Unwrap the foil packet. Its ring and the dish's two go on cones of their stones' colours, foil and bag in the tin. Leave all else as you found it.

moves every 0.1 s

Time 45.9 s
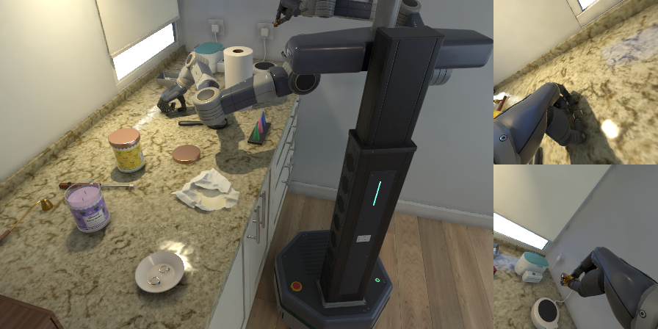C538 R532598620459576550452435559000t515537625i518550625m506545563r490543556l478542551e645585586 L424673561499600501598501518020t517477606i517428607m506457574r490460566l478461559e472628489

Lt500502500i500501500
L501505500t499500500i500504500m501500498r500500498l500500499
Lt500497500i501506499m501500497r500500497l500500497
Lr500500497
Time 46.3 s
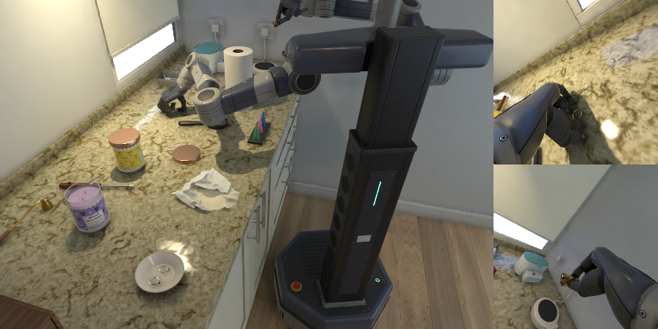C538 R532598620459576550452435559000t515537625i518550625m506545563r490543556l478542551e645585586 L424674561499600501598501518018t516477605i517431606m506457572r490460565l479461558e472628489

L501502499t501496500i501504500m500500497r500500497l501499497
L500500500i500503501m500500497r500500497
L500499500t501497501m500500497r500500497l501499498
Lt501497501i500502501m500500497r500500497l500500498
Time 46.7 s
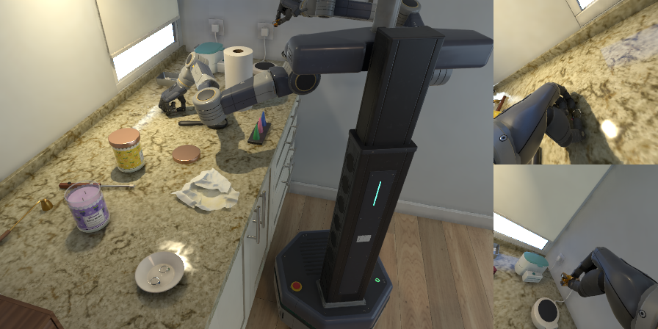C538 R532598620459576550451435559000t515537625i518550625m506545563r490543556l478542551e645585586 L424674561500600500598500518011t517473605i518436606m507457569r490460561l479460555e472628489

Lt500497500i500502500m500500497l500500498
Lt500497500i500503500m500500497r500499497l500500498
Lt500497500i500503500l500499498
Lm500499498
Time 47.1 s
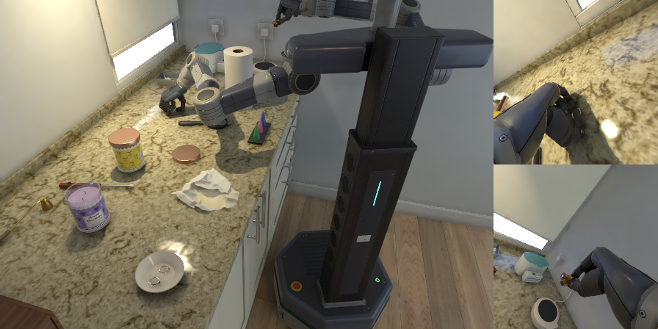C538 R532598620459576550452435559000t515537625i518550625m506545563r490543556l478542551e645585586 L424674561500600500598500518008t517470605i518438606m507457565r490459558l479459552e472628489

Lt501497500i501503500r500498499
Li501504499
hold
Lt500498499i500504499
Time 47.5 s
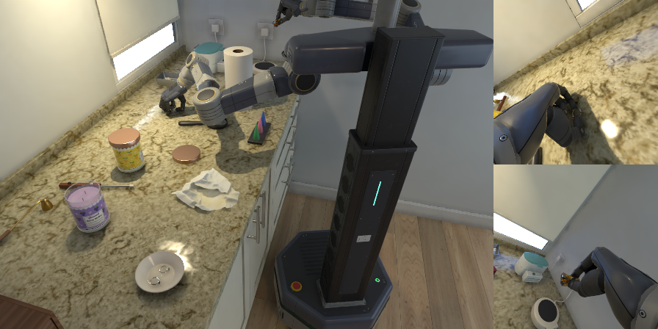C538 R532598620459576550452435559000t515537625i518550625m506545563r490543556l478542551e645585586 L424673561500600500598500518008t518470606i518438607m507456564r490458557l478459551e472628489

hold
hold
hold
hold
R520500510499503500500e512513504 L501500499
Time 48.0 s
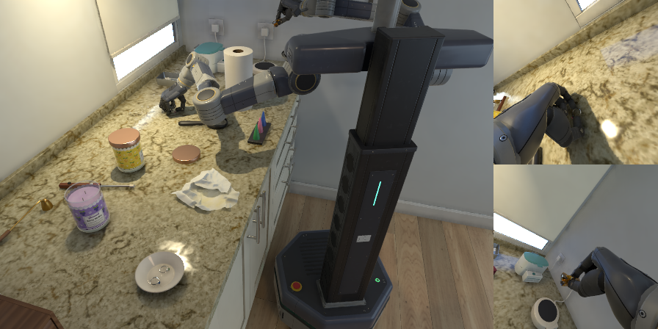C538 R533598620459576550452435559000t515537625i518550625m506545563r490543556l478542551e645585586 L424673561500600501598500518007t517469606i518438607m507456564r490458557l478459551e472628489

R539500522498506499500e527515504
R546500527498506499500e533507500 L501499499
R545500525498506499500e532502497 L501499499
R544501524498507499500e530501495 L501496499
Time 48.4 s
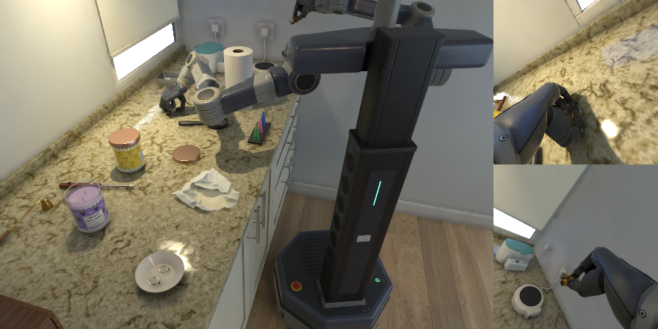C538 R553599633466579551457438566000t515537625i518550625m506545563r490543556l478542551e659589586 L424673561500600500598500518007t517469606i518438608m507456564r490458557l478459551e472628489

R544500524499507499500e529501494 L501490499
R544500525498506499500e527501493 L501473499
R544500525498506499500e526501492 L501457499500501500500
R545500525498507498500e523502492 L501450499
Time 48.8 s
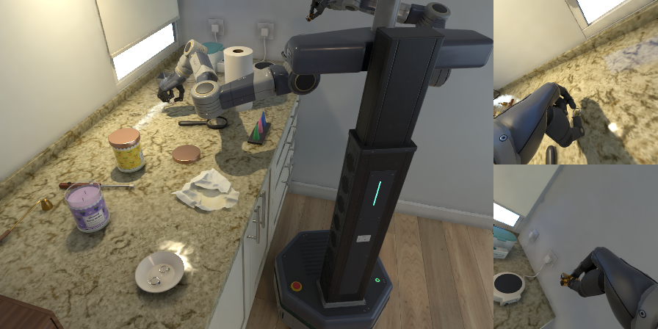C538 R572599644472581552463441572000t515537625i518550625m506545563r490543556l478542551e672589583 L424660561500600500599500517007t517469606i518438608m507456564r490458557l478459551e470623489

R545501525498507498500e521502492 L501449499500501500500
R544501525498507499500e521502491 L501450500
R541500524498506499500e518503492 L502451501500501500500
R526500514499504500500e510501495 L506453506500502500500
